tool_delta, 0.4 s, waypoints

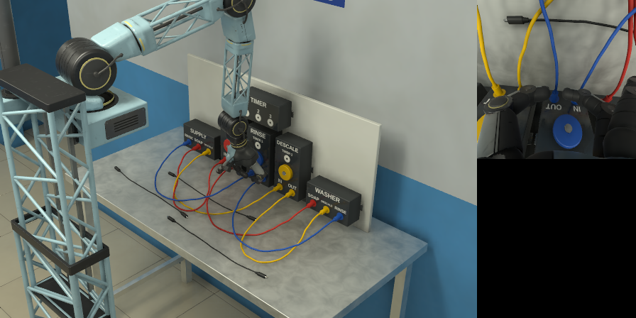R 41 1280 2178, 22 94 25, -76 1 65, 19, tips 0 -23 158, 30 125 157, 0 20 160, -30 124 157. Camera 1382, 0 48 88, 100 0 0

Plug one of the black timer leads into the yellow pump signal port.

R502500496501500502499t500501500i500500500m500500500r500500500
